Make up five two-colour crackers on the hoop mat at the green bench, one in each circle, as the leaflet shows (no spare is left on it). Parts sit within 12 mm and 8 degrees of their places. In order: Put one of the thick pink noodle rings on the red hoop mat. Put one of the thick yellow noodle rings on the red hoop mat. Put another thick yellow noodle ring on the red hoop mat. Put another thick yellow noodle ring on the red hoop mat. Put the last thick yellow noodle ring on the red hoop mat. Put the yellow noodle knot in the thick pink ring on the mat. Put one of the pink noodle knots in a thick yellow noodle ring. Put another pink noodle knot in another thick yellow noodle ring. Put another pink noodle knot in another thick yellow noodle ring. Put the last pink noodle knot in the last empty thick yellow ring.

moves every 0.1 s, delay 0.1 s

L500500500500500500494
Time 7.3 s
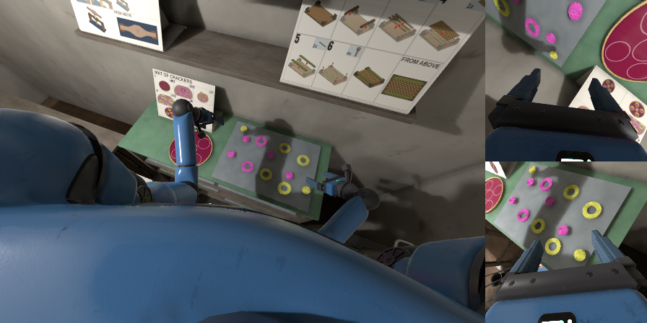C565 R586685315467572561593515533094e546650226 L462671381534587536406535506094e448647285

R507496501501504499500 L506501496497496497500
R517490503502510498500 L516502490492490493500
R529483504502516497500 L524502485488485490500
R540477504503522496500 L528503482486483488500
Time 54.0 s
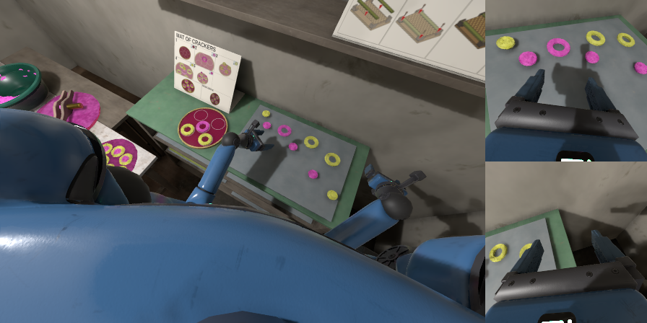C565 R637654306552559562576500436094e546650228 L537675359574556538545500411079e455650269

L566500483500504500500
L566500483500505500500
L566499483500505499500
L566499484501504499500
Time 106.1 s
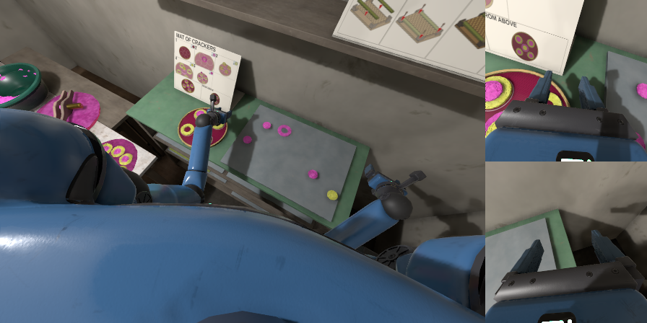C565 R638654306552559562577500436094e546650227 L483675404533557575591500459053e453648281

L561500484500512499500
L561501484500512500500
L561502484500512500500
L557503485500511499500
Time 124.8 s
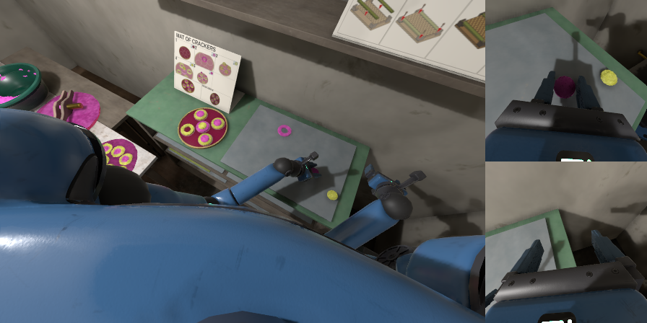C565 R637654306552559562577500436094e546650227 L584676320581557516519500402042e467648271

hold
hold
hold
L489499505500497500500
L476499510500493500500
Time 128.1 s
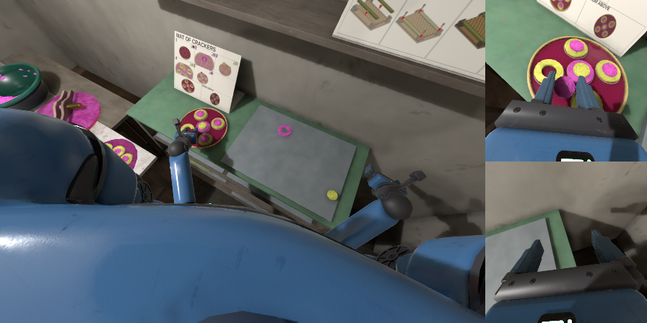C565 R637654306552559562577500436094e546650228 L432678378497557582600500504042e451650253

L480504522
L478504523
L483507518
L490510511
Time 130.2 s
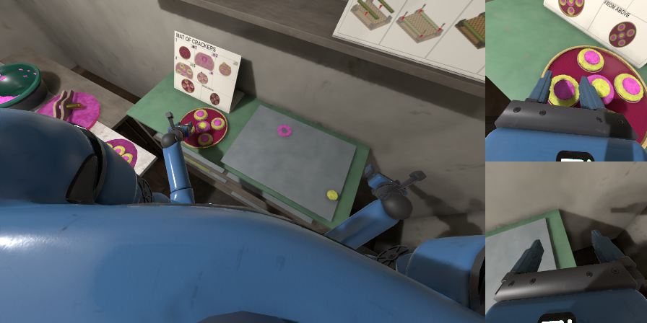C565 R637655306552559562577500436094e546650227 L420677389497557582600500504053e447651266

L466461497499500500540
L462467497499500500530
L467475498
L476482498499499500500
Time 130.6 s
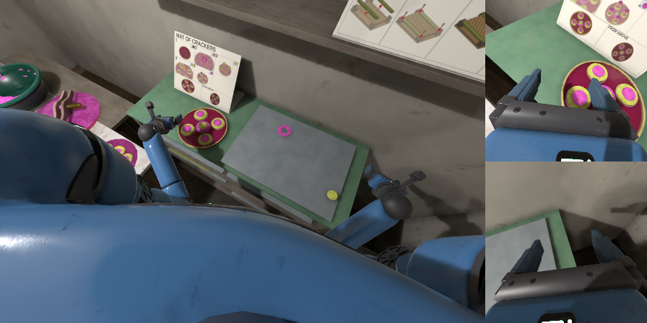C565 R638654306552559562577500436094e546650227 L405662388497558582600500503094e443650272

L488491499
L497497500
L500500500500500500500
hold
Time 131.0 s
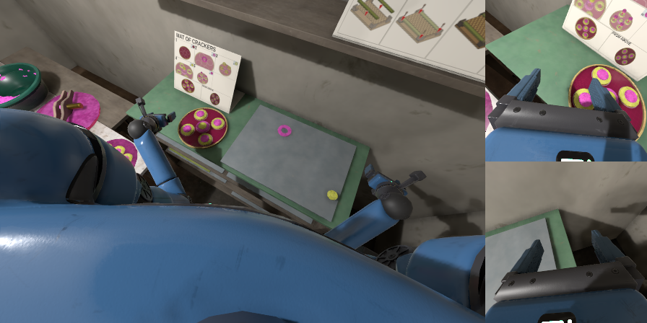C565 R637655306552559562577500436094e546650227 L402660388497559581600500504094e441649274

hold
hold
hold
hold
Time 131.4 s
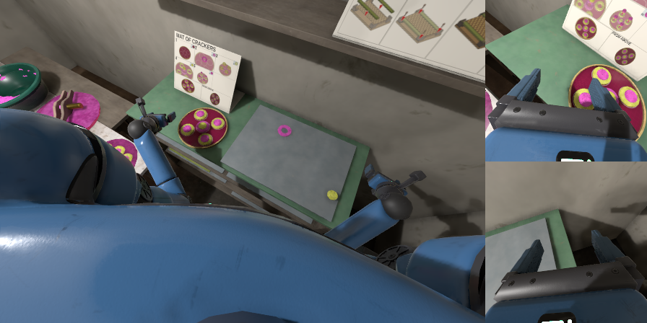C565 R638654306552559562577500436094e546650227 L402660388497559581600500504094e442649274

hold
hold
hold
hold
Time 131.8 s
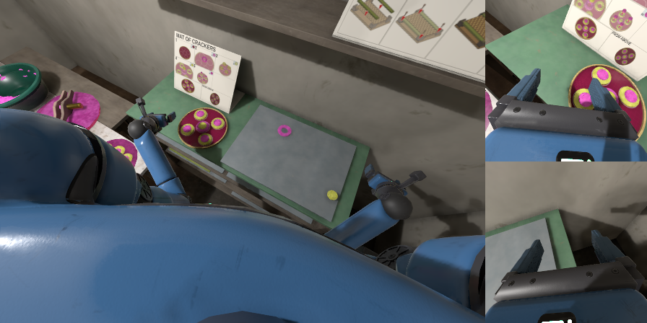C565 R637654306552559562577500436094e546650227 L402660388497559581600500504094e442649274

done
